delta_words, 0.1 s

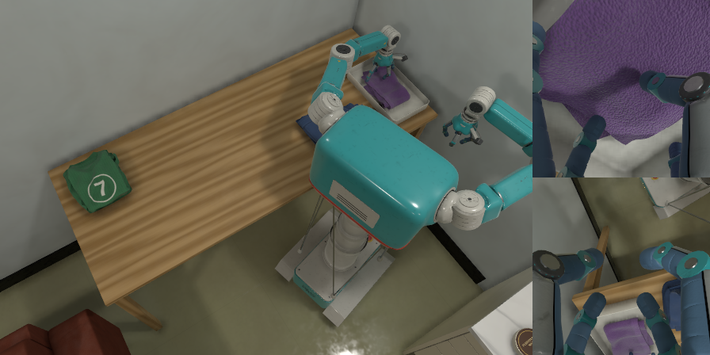R 682 1297 856, 0 100 0, -84 0 54, 42, tips 0 -28 124, 28 0 123, 0 28 123, -28 0 123. L 526 1519 1358, 4 100 -7, 51 -8 -85, 43, tips 0 28 123, 75 0 122, 0 -28 123, -75 0 123. Base. Camera 2351, 0 88 47, 100 0 0

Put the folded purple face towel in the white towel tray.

R right 0i500500500m500499500r500500500 L left 1 down 11 away 2 tipnear 1 close 1t500500500i500500500m500500500r500500500 B500500500
